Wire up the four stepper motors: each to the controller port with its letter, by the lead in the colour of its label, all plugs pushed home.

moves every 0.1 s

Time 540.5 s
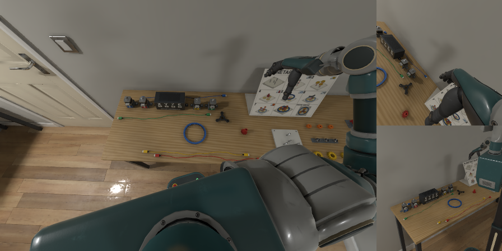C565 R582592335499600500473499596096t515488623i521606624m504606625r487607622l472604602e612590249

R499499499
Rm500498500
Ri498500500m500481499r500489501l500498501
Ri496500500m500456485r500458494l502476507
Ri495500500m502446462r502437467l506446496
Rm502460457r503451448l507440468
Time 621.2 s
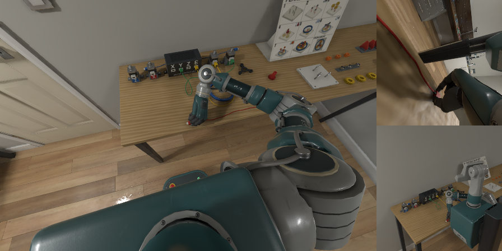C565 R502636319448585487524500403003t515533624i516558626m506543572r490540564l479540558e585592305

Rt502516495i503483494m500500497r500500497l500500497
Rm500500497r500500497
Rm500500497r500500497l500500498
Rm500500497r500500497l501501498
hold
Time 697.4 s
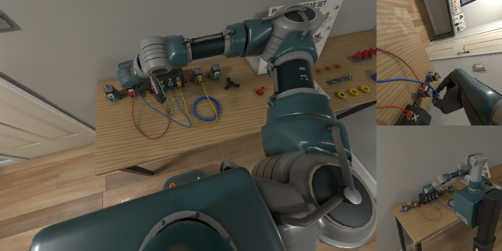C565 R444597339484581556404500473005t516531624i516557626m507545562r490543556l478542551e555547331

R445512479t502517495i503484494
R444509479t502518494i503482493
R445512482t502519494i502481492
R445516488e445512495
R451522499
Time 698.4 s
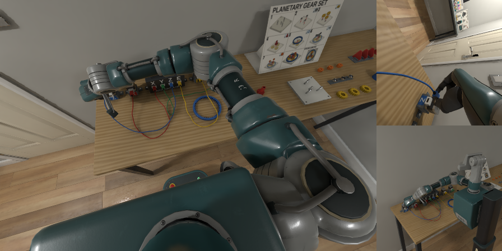C565 R402614339484581556404500473004t515532624i516557626m507545562r490543556l478542551e514559328

Rt502513496i502486495r500500499
Rt501508498i501491497
hold
hold
hold
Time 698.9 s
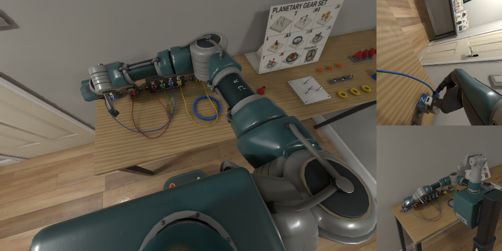C565 R402615339484581556404500472005t515531624i516557626m507545562r490543556l478542551e514560329

hold
R501500499
hold
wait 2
R500508500
R499517501499501500500
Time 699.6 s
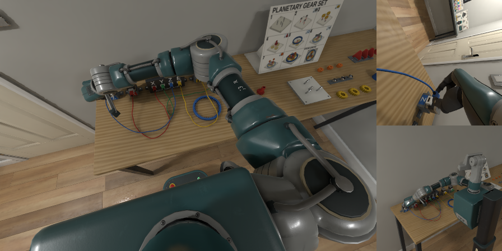C565 R402617340484581556404500472005t515531624i516557626m507545562r490543556l478542551e514560329

R499525501499501501500
R499526502499501501500
R499520505
R498510507500500501500e496503498
R498503505i501492497m500500501r500500501
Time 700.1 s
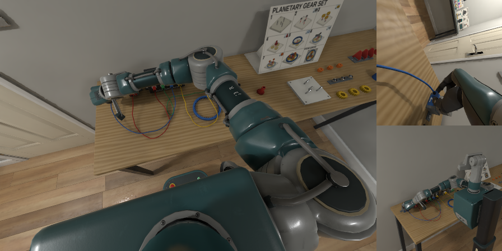C565 R401626342483582555404498473005t515531624i516557626m507545562r490543556l478542551e513567327

hold
hold
hold
R499499501
R498499502
R498499503
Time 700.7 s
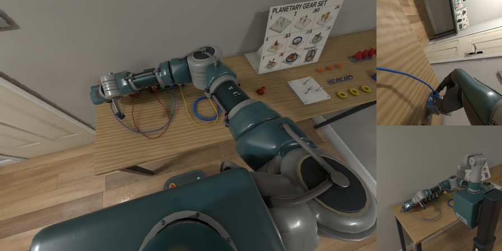C565 R401626343483582555404498473005t515531624i516558626m507545563r490543556l478542551e512567327

R499500503
R499500504
R499500505i502491497
Rt501511497i502489497
Rt500513496i502488496r500500499
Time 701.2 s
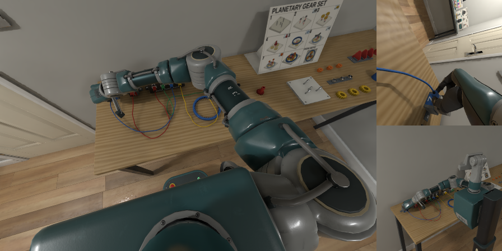C565 R400626345483582555404498473005t517531624i517557626m507545563r490543556l478542551e511567327

Rt499515495i502486495
Rt499516494i502485494m500500499
Rt499518494i502483493
R500500503t500523491i504478490
R500500505t500524491i504477490
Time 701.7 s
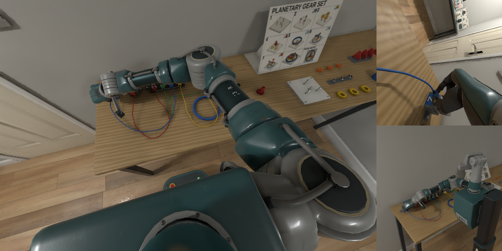C565 R400626345483582555404498473004t517532624i516557625m507545562r490543556l478542551e511567327

R500500507
R500501508
R499501509
R498501510
R498500510i502476489
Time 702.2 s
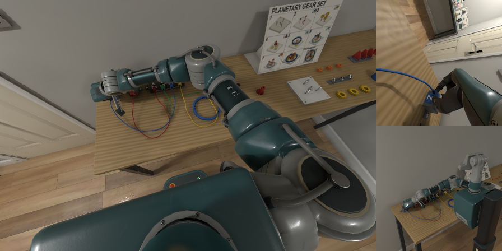C565 R400626347483582554404498473004t518532624i518557626m507545562r490543556l478542551e510566327

R499500509
R498501509501501500500
R498501510
R499501508
R500500503
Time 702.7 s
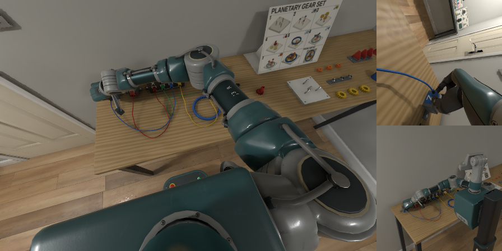C565 R399626348483582554404498473004t518532624i517556625m507545562r490543556l478542551e510566328

R501500501
hold
R500500502
Rt501523491i504476488
hold
Rt501518494i503481492
R501500501t500506498i501494498
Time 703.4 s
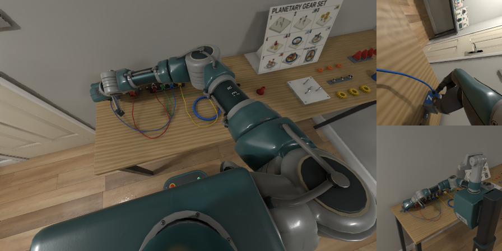C565 R400626347483582555404498474004t517531624i517556625m507545562r490543556l478542551e511566327

R501500500t499500500i499501500
R501500499t499499500i499501500
Rt499498500i499501500
R501498498t500498500i500501500
R501496497t500495500i499506499m500500502r500499501l500499501
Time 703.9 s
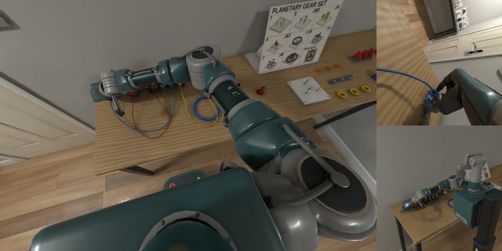C565 R400626346483582555404498474008t517529624i516560626m507545562r490543556l478542551e511566327

R501490496t499496500i499509499r500497503
R502484495t499498500m500499507r500498506l501498505
R506472490t498500500i499503500r500499504l501499504
R513464486500499500500m499500506r500500503l501499506e515477508
R529468486500498500500m499500505r500500502e531477511
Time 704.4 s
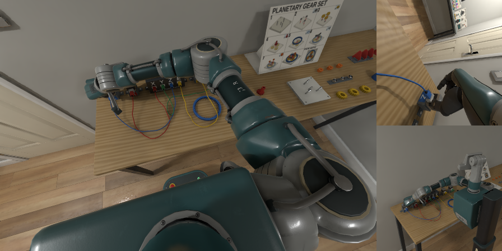C565 R402618343483582555404498474015t515526624i515568625m507544569r490540561l478540555e515561329

R545480490500497500500m500499504r500500502l500499503
R556491493499496499500m500500502r500500502l500500502
R558494495499496499500m500500501r500500502
R558497496500496499500r500500502
R557497496500496500500m500500501r500500502e559490497
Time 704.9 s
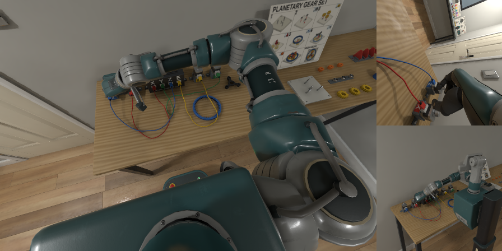C565 R429608340479581554406498467015t515526624i515568625m506543574r490540565l478539560e541554333

R557498496500495500500
R557497496499495500500
R557498496499495499500
R557496496500495499500
R557497496500495499500
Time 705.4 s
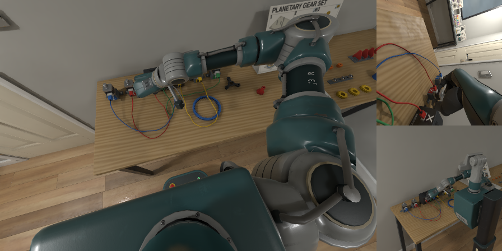C565 R457607338475581552409498459015t515526624i515568625m506543574r490540566l479539560e571549326

R557497496500495500500
R557497497500495500500e552483466
R557497497500495500500
R557496497500496499500
R557497497499496499500
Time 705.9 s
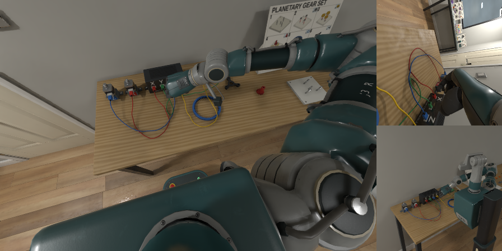C565 R486606337471581550413498452015t515526624i515568625m506543574r490540566l479539560e597543308

R557497497499495499500
R557497496500495500500
R558496496500495500500
R558497496500495499500
R558497497500495499500
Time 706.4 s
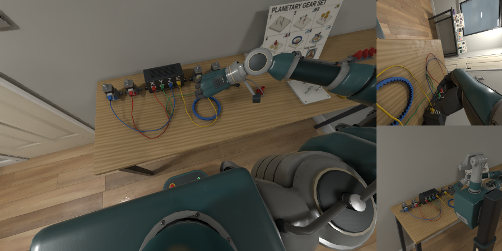C565 R515604335466581547417498444015t515526624i515568625m506543574r490540566l479539560e615550282

R557497497500495499500
R558497497499496500500
R557497497499496500500e508508462
R556497497500496499500e506509468
R551497497500496499500
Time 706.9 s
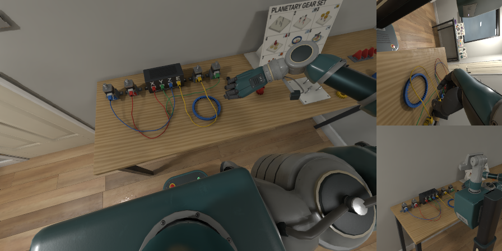C565 R543602334462581544422498438015t515526624i515568625m506543574r490540566l479539560e621554262

R541498497
R528499498
R515499499500499499500
hold
hold
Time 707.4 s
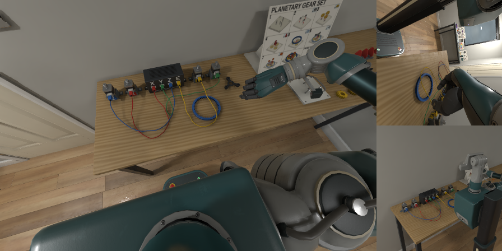C565 R556602333462582543424498435015t515526624i515568625m506543574r490540566l479539560e621555256

R499500500
hold
hold
hold
hold
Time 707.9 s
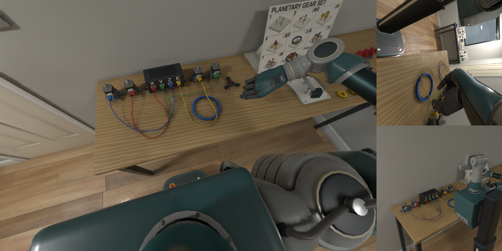C565 R556602334462582543424498435015t515526624i515568625m506543574r490540566l479539560e621555257

hold
hold
hold
hold
hold
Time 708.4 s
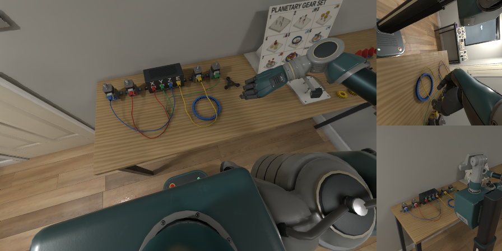C565 R556602334462582543424498435015t515526624i515568625m506543574r490540566l479539560e621555257

done
